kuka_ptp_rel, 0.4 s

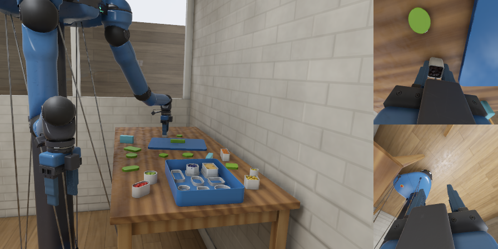R joints 37 -5 119 0 -113 -36, 330 -399 107, 1 0 -100, 0 -100 0, 56. L joints 89 34 51 0 -85 -79, 92 760 32, 0 0 -100, 17 -98 0, 35. Torso joints 788. Base. Camera 862 -929 434, -34 92 -18, 94 35 4

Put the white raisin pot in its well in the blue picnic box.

R: PTP_REL {A1 0.06, A2 0.09, A3 -0.14, A4 0.02, A5 0.03, A6 -0.05}
L: PTP_REL {A1 -1.80, A2 -5.97, A3 19.18, A4 -0.03, A5 -13.01, A6 -0.33}
L: GRIP(0.5)
